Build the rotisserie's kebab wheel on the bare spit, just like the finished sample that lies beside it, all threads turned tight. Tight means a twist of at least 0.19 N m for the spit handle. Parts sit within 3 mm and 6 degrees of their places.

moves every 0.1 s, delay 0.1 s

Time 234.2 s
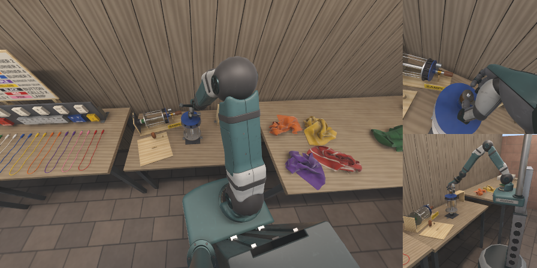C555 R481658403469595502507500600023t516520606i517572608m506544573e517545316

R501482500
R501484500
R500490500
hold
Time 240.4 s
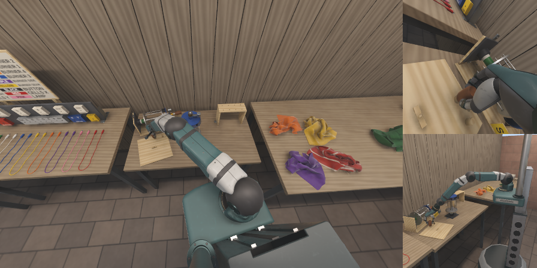C555 R404718400500600500431500572026t515526624i521568625m504567625e474609332

hold
R500498500
R500488500m500498500
R502477499
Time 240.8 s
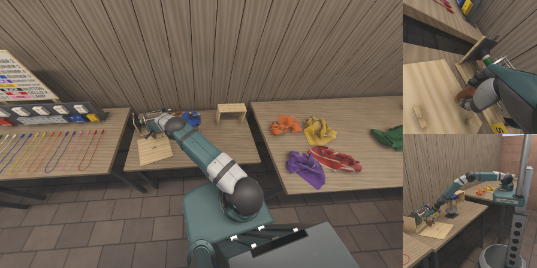C555 R404717400500600500431500572026t515526624i522568625m504566625e474609332

R508466498
R514458496500501500500t501508498i499495499m500497499
R520454496500502500500t501509498i499494499
R526453497499503499500t501510498
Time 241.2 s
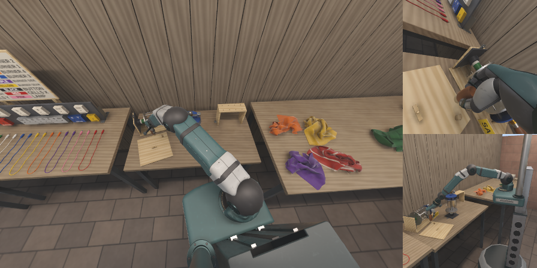C555 R408701399499600501432499573026t515527624i521568625m504566625e476595330

R530454498499503499500i500493498
R533455499500504499500
R535457500500504500500m500497499
R536458501499505499500
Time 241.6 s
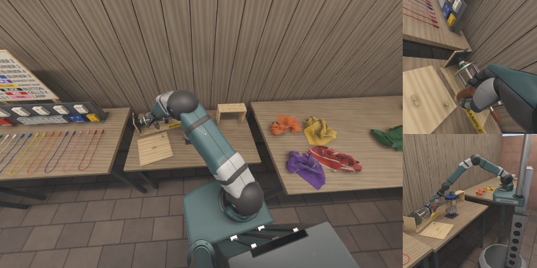C555 R420683398500600501435499576025t515527624i521568625m504566625e485574327

R537458503499505499500
R537459503499505499500
R539459503499506499500
R539459503499506500500
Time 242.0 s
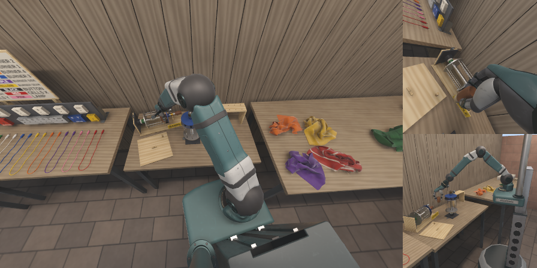C555 R437663398500600501442499581025t515527624i521567625m504566625e496558321

R540460504500506500500
R541461505500506499500
R542463505499507499500
R544466505499508500500
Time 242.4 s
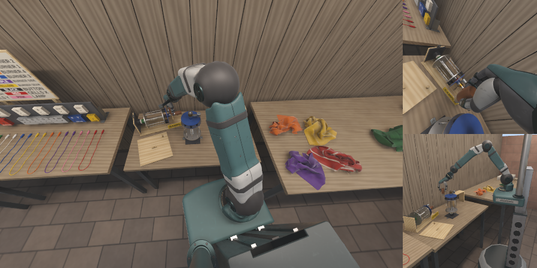C555 R454646400500600501450499586025t515527624i521567625m504566625e507546313

R548474505499509500500
R550483506499509499500
R544493506500507499500
R534501505500506499500
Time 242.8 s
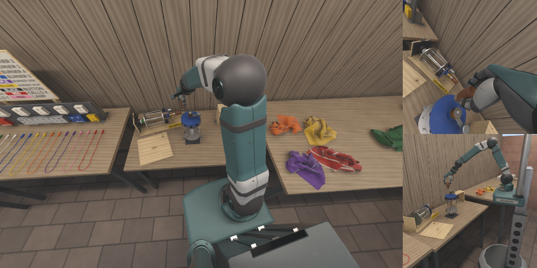C555 R474636401500600500461500592025t515527624i521567625m504566625e517540306

R520502504
hold
R502500501
hold
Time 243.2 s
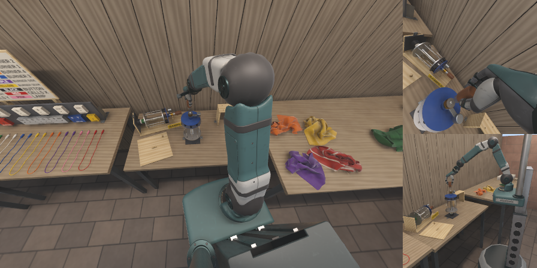C555 R481637402501600500465500594025t515527624i521567625m504566625e520539305

hold
hold
R500506498
R500512497
R500512498
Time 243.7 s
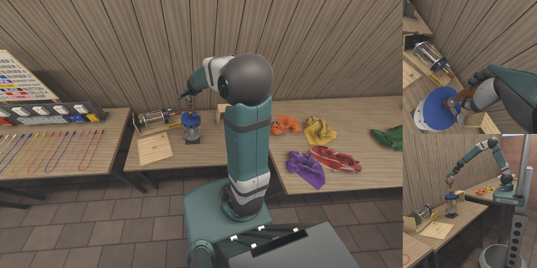C555 R481639402501600500465500594025t515527624i521567625m504566625e520539306

R500510498
R500508499
R500506500
R500504500
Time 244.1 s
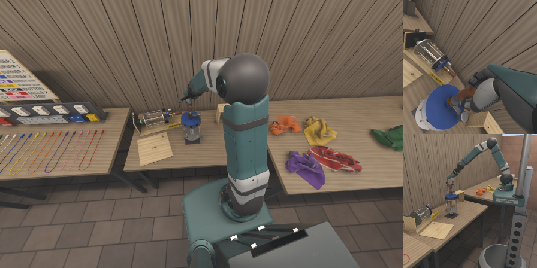C555 R481643401501600500465500594025t515527624i521567625m504566625e519540307

hold
hold
Rt500505499i499497500m500498500
R500500500499500499500t500499500i500499500m500499500
R500500501498500499500t500498500i500502500m500502500
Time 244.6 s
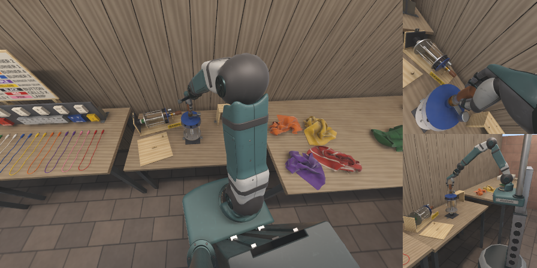C555 R481643401501600500465500594026t515526624i521568625m504566625e519540308

R500500501497500499500t500496500i500504500m500504500
R500500500498499499500t500490500i500511500m500511500
R500500500499498498500t500488500i500511500m500513500
R500500500499496497500t500491500i500507500
